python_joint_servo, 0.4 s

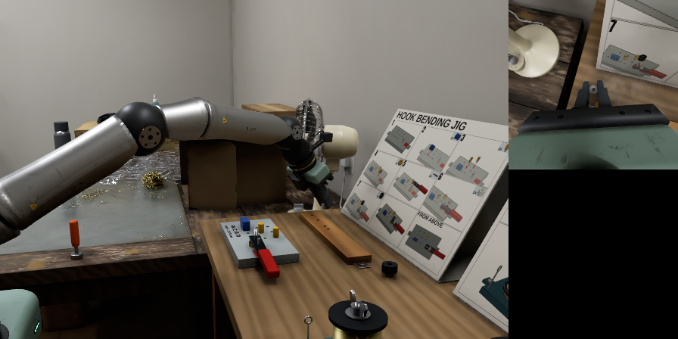R joints -14 56 15 47 -18 45 9, 806 281 37, 52 17 -84, 33 -95 0, 15. Torso joints 393. Base. Camera 376 -798 374, 22 95 -21, 97 -23 -1
arm.servo_j([-0.251, 0.983, 0.267, 0.821, -0.321, 0.788, 0.164])
arm.gripper.move(0.015)
torso.move(0.393)
base.move(0.000, 0.000, 0.000)

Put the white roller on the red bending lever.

arm.servo_j([-0.249, 0.751, 0.165, 1.194, -0.361, 0.674, 0.482])
arm.gripper.move(0.007)
